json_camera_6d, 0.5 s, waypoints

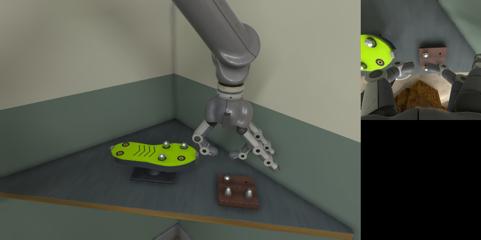R 116 97 585, 1 89 46, 97 11 -23, 28, tips 0 -27 158, 30 125 157, 0 25 160, -30 125 157. Base. Camera 461, -1 -88 -47
{"arm": {"position": [0.116, 0.097, 0.585], "rotation": [0.251, -0.451, 0.856, 0.968, 0.111, -0.225], "gripper": 0.028, "thumb": [0.000, -0.027, 0.158], "index": [0.030, 0.125, 0.157], "middle": [0.000, 0.025, 0.160], "ring": [-0.030, 0.125, 0.157]}, "base": [0.000, 0.000, 0.000]}

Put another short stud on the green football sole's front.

{"arm": {"position": [0.132, 0.137, 0.597], "rotation": [0.893, -0.221, 0.392, 0.450, 0.412, -0.792], "gripper": 0.028, "thumb": [0.000, -0.027, 0.158], "index": [0.030, 0.124, 0.157], "middle": [0.000, 0.025, 0.160], "ring": [-0.030, 0.124, 0.157]}, "base": [0.000, 0.000, 0.000]}
